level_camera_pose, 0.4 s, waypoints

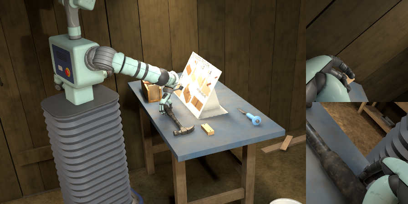R 10 954 1883, 21 97 -10, -80 11 -59, 30, tips 4 13 102, 16 53 102, 4 57 105. L -231 714 2111, 99 -9 14, 13 -12 -98, 34, tips 13 -7 92, 13 -71 93, 5 -36 62. Base. Camera 973, -3 42 91, 100 8 0
R503739721521597490420511441030t500500500i500500500m500500500 L442678778599491514513488402034t500500500i500500500m500500500 B500500500

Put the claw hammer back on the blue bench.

R503738721521597490420511441028t510514501i501516503m500503500 Lt500500499i500501499
